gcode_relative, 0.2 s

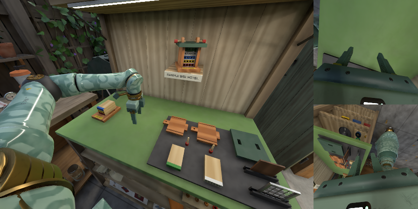R 462 -423 1039, 1 47 -88, -76 -57 -31, 31. L 459 375 963, 0 1 -100, 91 41 0, 72. Base. Head 34 34. Camera 161 49 1337, 69 46 -57, 56 -83 0

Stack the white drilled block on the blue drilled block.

T2 G91 G1 X-0.5 Y-55.7 Z-0.2 A-0.1 B-0.1 C-13.8 S72.0
